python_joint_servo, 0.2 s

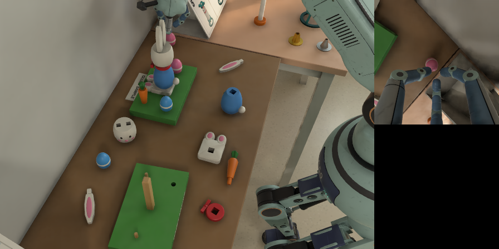R joints 42 35 77 0 48 60, 444 -447 74, 9 -23 -97, -19 -96 21, 20, tips 0 -20 143, 15 8 142, -15 8 142. Torso joints 180. Base. Camera 434 507 807, -3 -61 -79, -100 5 0
arm.servo_j([0.732, 0.605, 1.336, 0.005, 0.839, 1.043])
arm.gripper.move(0.020)
arm.move_thumb(0.000, -0.020, 0.143)
arm.move_index(0.015, 0.008, 0.142)
arm.move_middle(-0.015, 0.008, 0.142)
torso.move(0.180)
base.move(0.000, 0.000, 0.000)

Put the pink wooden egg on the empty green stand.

arm.servo_j([0.732, 0.605, 1.335, 0.004, 0.840, 1.044])
arm.gripper.move(0.045)
arm.move_thumb(0.000, -0.030, 0.147)
arm.move_index(0.026, 0.015, 0.147)
arm.move_middle(-0.026, 0.015, 0.147)
